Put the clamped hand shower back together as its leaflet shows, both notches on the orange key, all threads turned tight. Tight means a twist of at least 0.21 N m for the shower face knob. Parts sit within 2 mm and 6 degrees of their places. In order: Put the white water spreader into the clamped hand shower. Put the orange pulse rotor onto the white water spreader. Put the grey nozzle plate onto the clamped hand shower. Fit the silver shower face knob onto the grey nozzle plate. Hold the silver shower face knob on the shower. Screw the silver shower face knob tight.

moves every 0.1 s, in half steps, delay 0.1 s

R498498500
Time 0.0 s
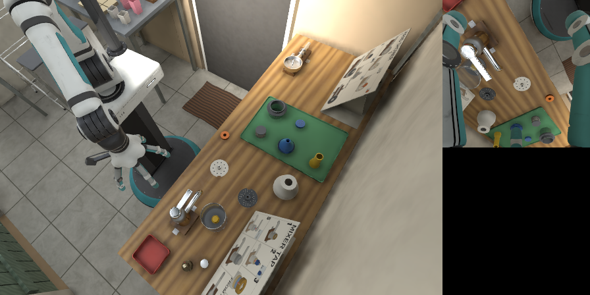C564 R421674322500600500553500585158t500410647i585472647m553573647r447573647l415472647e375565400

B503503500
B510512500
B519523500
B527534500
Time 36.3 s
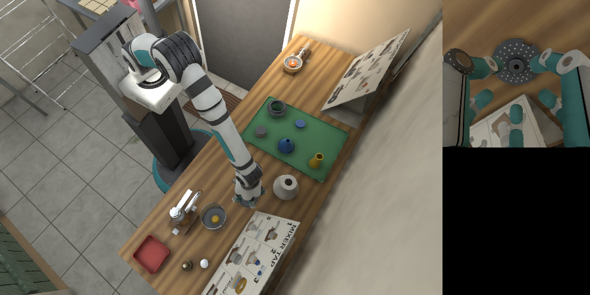C564 R509746316500600501578500437059t500463646i536488646m522530646r478530647l463488646e465606366

R500526500t500509500i491503500m495492500r506492500l509503500
R500536500t500510500i490503500m494491500r503496500l510503500
R499544502t500504500i496501500m497496500r503495500l504501500
R498542500t500504500i496501500m497496500r503496500l505501500
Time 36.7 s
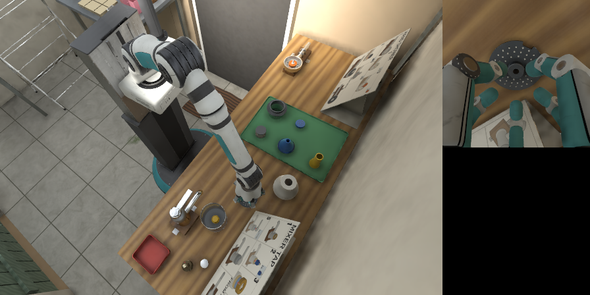C564 R509752316500600501578500437042t500471646i529491646m517524647r483524647l471491646e466610364

R498536500i497501499m498498499r503496499l503501499
R498528500t500506498i491503497m495493497r505493496l509503497
R498516500t500501500i498501500m500499500r500499500l502501500
R498508500t500502499i497501499m498497499r502497499l503501499
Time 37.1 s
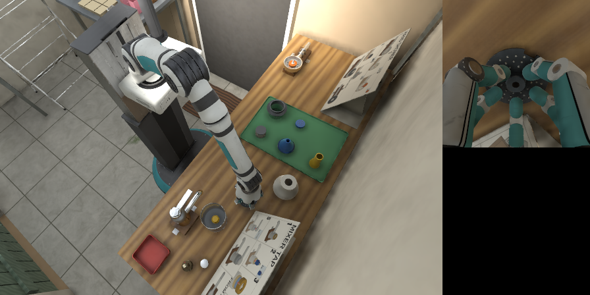C564 R509760316500600501578500437032t500476646i523492645m514519646r486519646l477492646e468616362

R498502500t500498502i503499502m502503502r498503502l497499502
Rt500498501r499502501
hold
Rt500497501r499502501
Rt500501501i499500501m500500501r500500501l500500501
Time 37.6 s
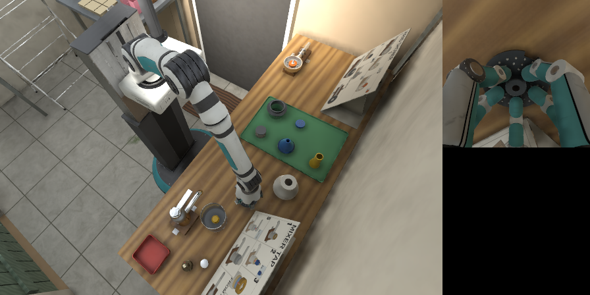C564 R509761316500600500578500437032t500476646i523493646m514519646r486519646l477492646e468617362

Rt500504500i496501500m498497500r502497500l504501500
Rt500505500i495502500m497496500
Rt500503500i497501500m498498500l503501500
Rt500504499i495502498m497496498r503496498l505502498
Rt500506497i491503496m495493496r505493496l509503496
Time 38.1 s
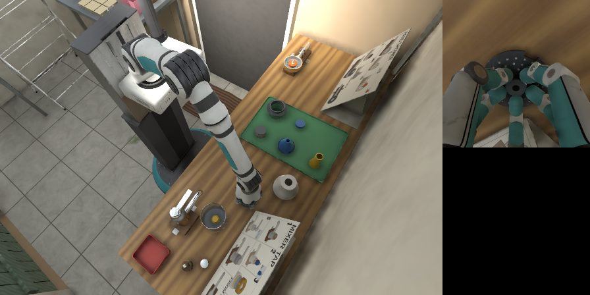C564 R509761316500600501578500437024t500480647i519494647m512516646r488516646l481494646e468617362

Rt500508496i488503494m493491494r507491495l511503494
Rr506492495
Ri490503494m495492495
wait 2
R498490500
R499478504498498499500
R506464523498492499500
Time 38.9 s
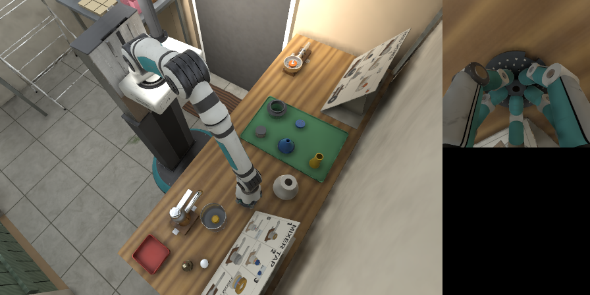C564 R509761316500600501578501437021t500482646i518494646m511515645r489515645l482494646e468616362

R514458550500484500500
R526456580500474500500
R532456603500466500500
R534458615500460500500
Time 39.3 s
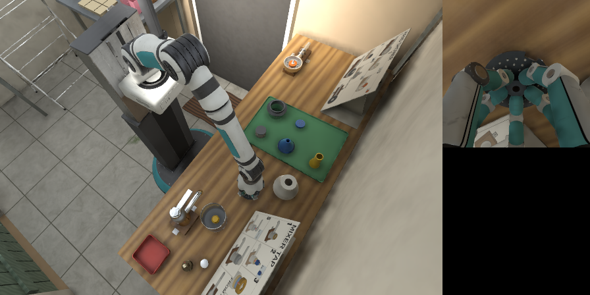C564 R512753326500600500585499447021t500482646i518494645m511515645r489515645l482494646e469608369

R535462619500456500500
R537466619502452501500
R537468619502450501500
R538470620502448500500
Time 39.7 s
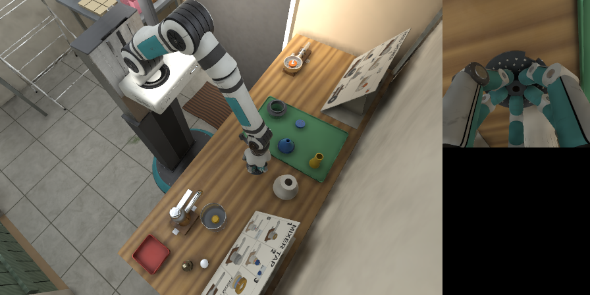C564 R521745351500600499597500477021t500482646i518494645m511515645r489515645l482494646e473598384

R538470620502448500500
R538470620502446500500
R537472619500442500500
R537476619500442500500
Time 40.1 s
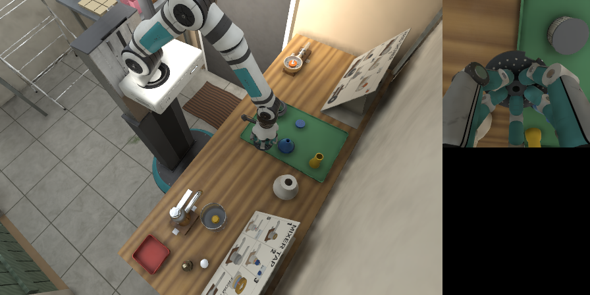C564 R530738377500600499599500516021t500482646i518494645m511515645r489515645l482494646e475592399

R542478619502442500500
R542480619502440500500
R542482619502440500500
R544486619502440500500
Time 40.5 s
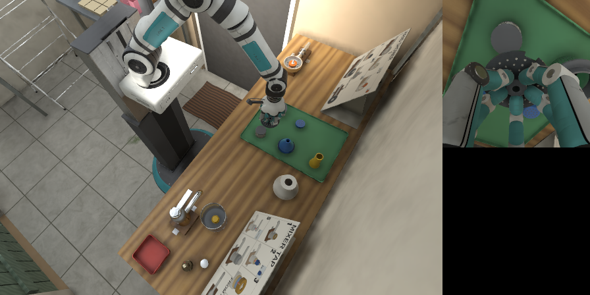C564 R539734403500600499582500557021t500482646i518494645m511515645r489515645l482494646e477590413

R546492619502442500500
R548496618502442500500
R549498618502442500500
R548498618500444500500
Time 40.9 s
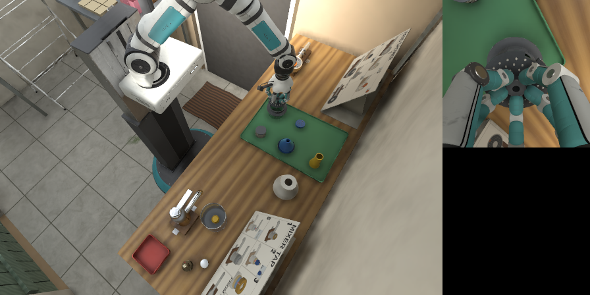C564 R550732429500600499549500587021t500482646i518494645m511515645r489515645l482494646e481594426

R548498618500446500500i490502496r505492496
R546498619502448500500
R546498619502450500500
R546498619502452500500
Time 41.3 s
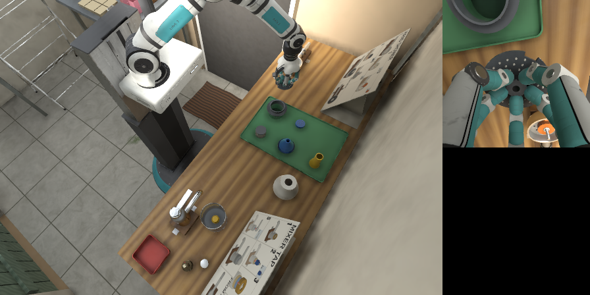C564 R561732455500600499510501599021t500481646i518494646m511515645r489515645l482494646e486602438

R548500618502454500500
R545502617501458498500
R542504611501464498500
R535506592502470500500
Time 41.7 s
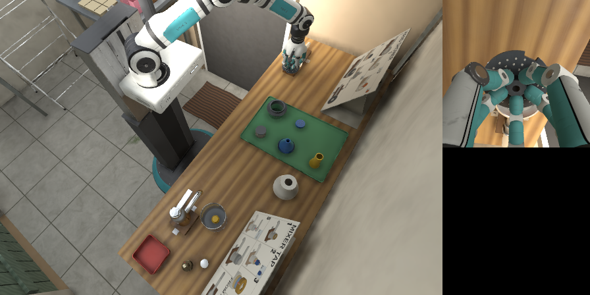C564 R572733480500600499476501597021t500481646i518494646m511515645r489514645l482494646e491616450

R526510572502478500500
R515512546501488498500
R506512525501494498500i490503494m496493496l510502495
R502506508
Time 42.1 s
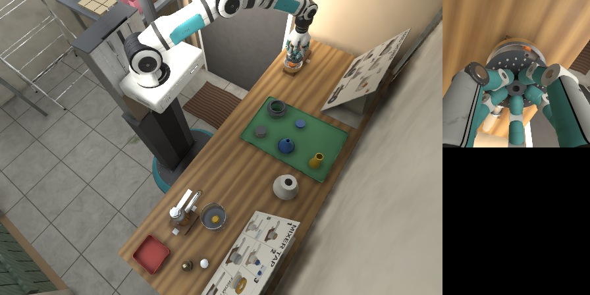C564 R578736497500600500460500592021t500481646i518494646m511515645r489514645l482494646e493631458

hold
hold
hold
hold
hold
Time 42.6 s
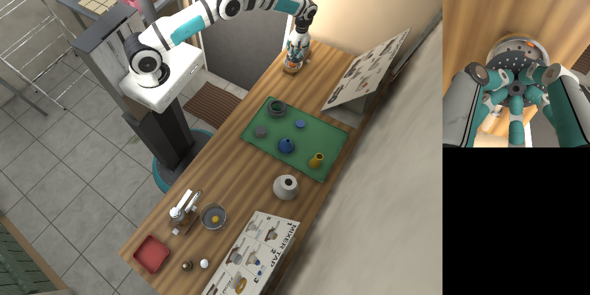C564 R579737498500600500459500591021t500481646i518494646m511515645r489514645l482494646e494632459

hold
R495496497
hold
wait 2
R496502501
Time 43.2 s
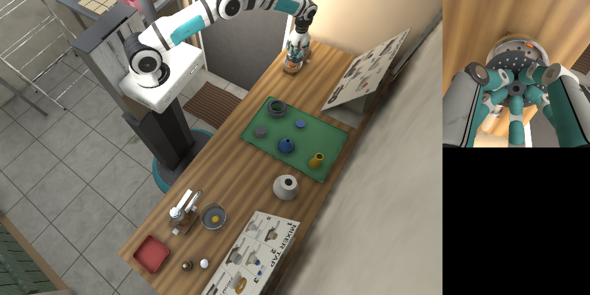C564 R579737498500600500459500591021t500481646i518494646m511515645r489514645l482494646e494632458

R494506501
R494510501
R496512501
R498516499
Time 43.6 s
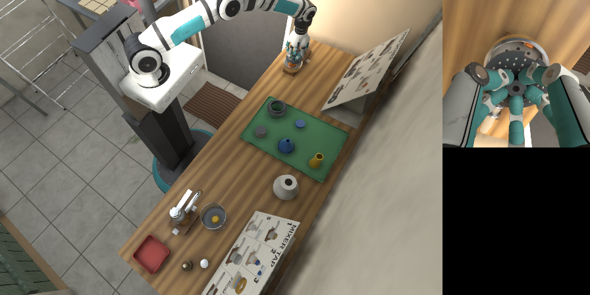C564 R579739498500600500459500591021t500481646i518494646m511515645r489514645l482494646e494633459

R496518499
R496518499
R496516499
R498518499
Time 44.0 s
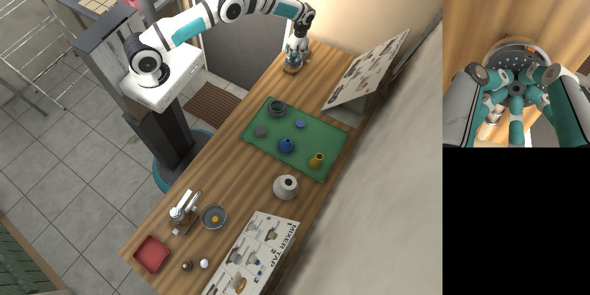C564 R579743498500600500459500591021t500481646i518494646m511515645r489514645l483494646e494636459

R498518499t500507496r505492495
R498514499
R496506499
R496502499
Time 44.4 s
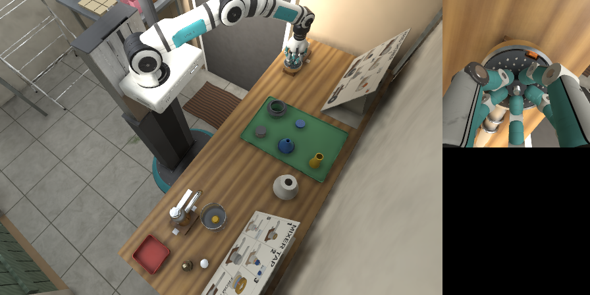C564 R579747498500600500459500591020t500481646i518494646m511515645r490514645l483494645e495639459

hold
hold
R498500499500498500500t500503499i495502498m498497499r502496498l505501498
R498498499500496500500t500500501i499500500m500499500r500499500l501500500
Rt500499500i501500500m500501500r500501500l499500500
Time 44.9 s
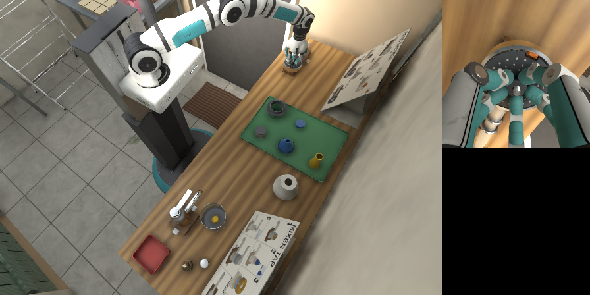C564 R579747498500600500458500591021t500481646i518494646m511515646r489515645l482494646e495639459

Rm501501500r500501500
Rt500499499i501499499r500501499l499500499
R496496499t500498500i501499500m501501500r499501500
R496492499t500494500i505498500m503504500r497504500l495498500
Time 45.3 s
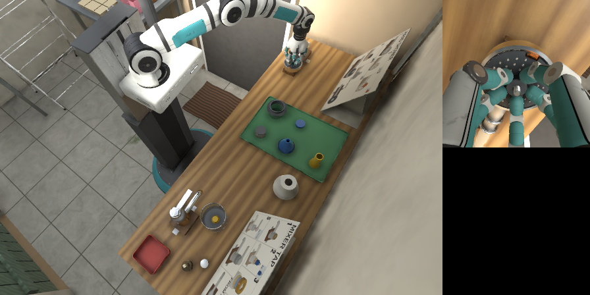C564 R579747498500600500457500590024t500480646i520493646m512516646r489516645l481493646e495639459

R496486501t500490500i509497500m506508500r494508500l491497500
R498474500t500488501i511497501m507510501r492510501l488496501
R495462495t500488501i512496501m508511501r492511501l487496501
R486460477500502500500i509497501r494508501
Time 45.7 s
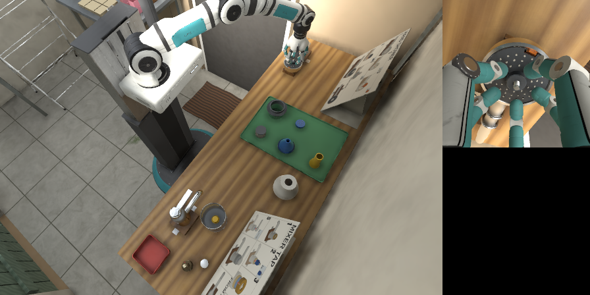C564 R579743498500600500457500590045t500468646i529490646m518524646r483524646l472490646e494637459

R476464454500506500500
R465468424500508500500
R453472400500510500500t500499500i501500500
R446476388500510500500
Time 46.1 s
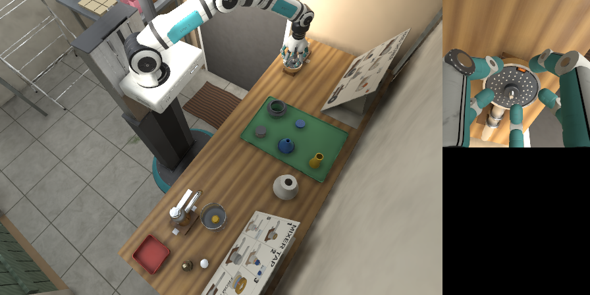C564 R573737486500600500461500592059t500463647i536488647m522530647r478530646l465488646e492623454

R445480384498512500500
R444482382498514500500
R444484382499514502500
R444484382500514502500
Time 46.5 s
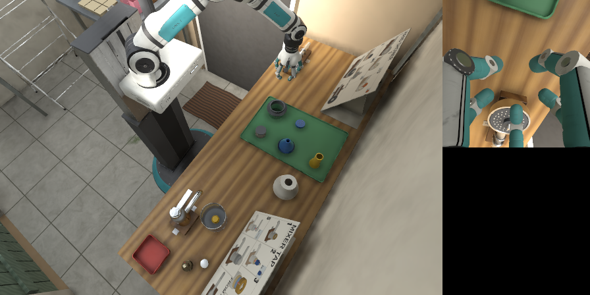C564 R561733461501600500470500595060t500462647i536488647m522530647r478530646l464488646e487605443

R444486382500516500500
R444486382498516500500
R444486382498516500500
R444488382498516500500
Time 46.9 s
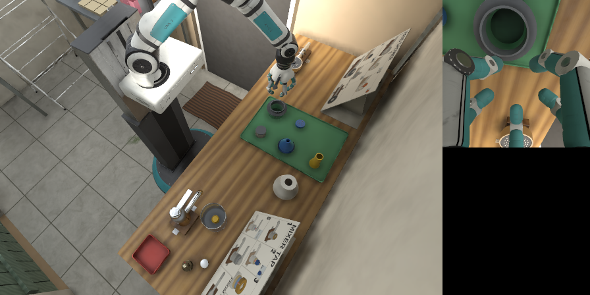C564 R550730436501600500482500598060t500462647i536488647m522530647r478530646l464488646e481594430

R444488380498516500500
R444488380499518502500
R444490382500518502500
R444490382500518500500
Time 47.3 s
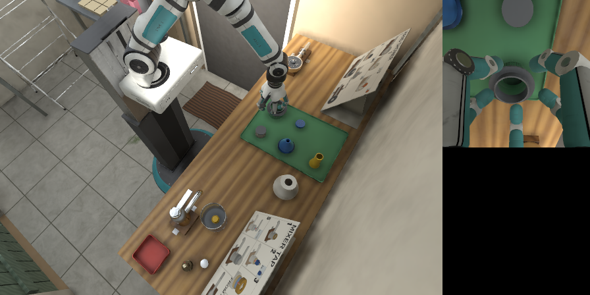C564 R538728410500600500495500600060t500462647i536488647m522530647r478530646l464488646e474587418

R446490381498518500500
R446490381498518500500
R446490381498518500500
R446490379498518500500
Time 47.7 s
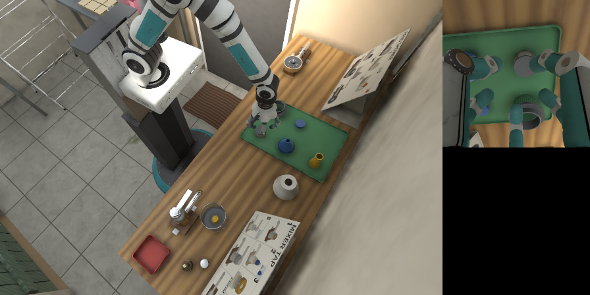C564 R526726385501600501508499600060t500462647i536488647m522530647r478530646l464488646e468583406

R446490379498520500500
R446490381498520500500
R448492381498518500500
R448492379498518500500
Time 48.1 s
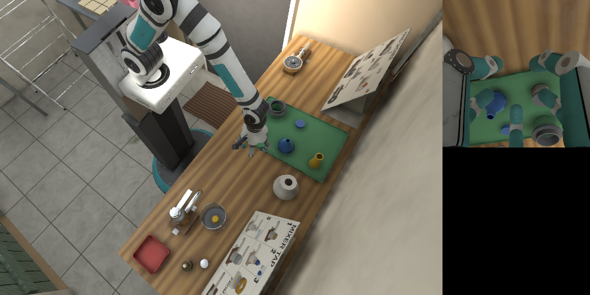C564 R515725359501600500522500597060t500462647i536488647m522530647r478530646l464488646e461582395

R446492379498518500500
R444492382500518500500
R444494382500518500500
R444494382499518502500
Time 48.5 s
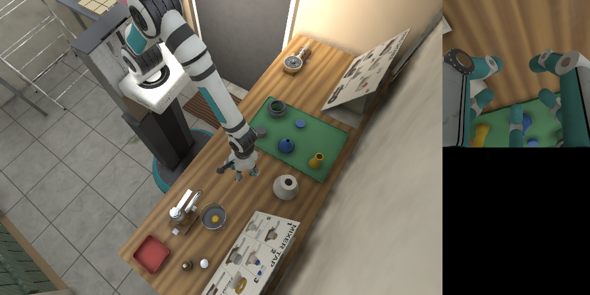C564 R503723333501600501535499594060t500462647i536488647m522530647r478530646l464488646e455585383

R444494382499518502500
R444494382498516500500
R444496382498516500500
R445500384498516500500
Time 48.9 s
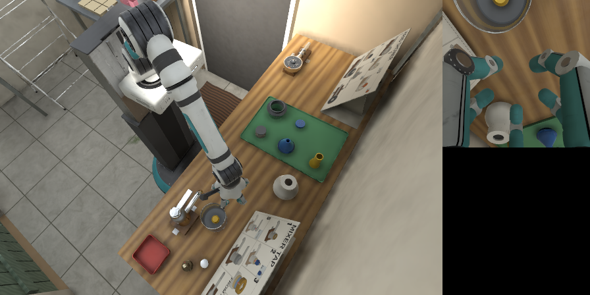C564 R491722307500600501547499588060t500462647i536488647m522530647r478530646l464488646e450590371

R445504384498516500500
R443508384498516500500
R443512386498514500500
R446522388498514500500
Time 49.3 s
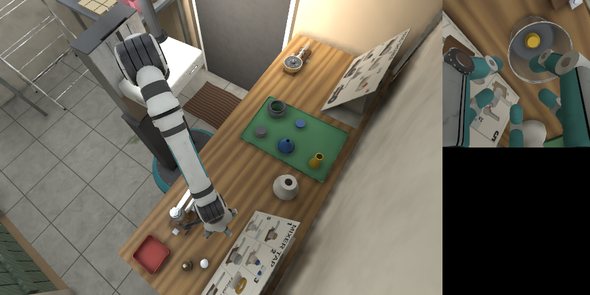C564 R479724282500600501557500582060t500462647i536488647m522530647r478530646l464488646e445600359

R448532389498514500500
R450550399498512499500
R456564414498510499500
R471570441498508500500
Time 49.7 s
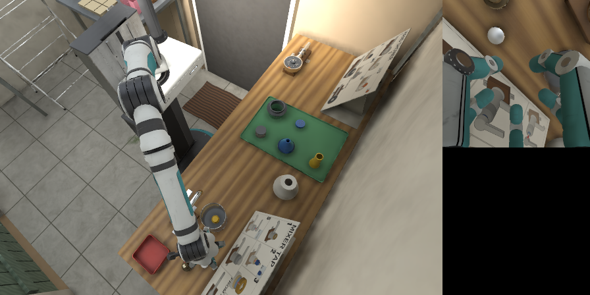C564 R468733259500600501565499576060t500462647i536488647m522530647r478530646l464488646e441618345

R486566468498506500500
R495548489498504500500
R498530499
R499512502
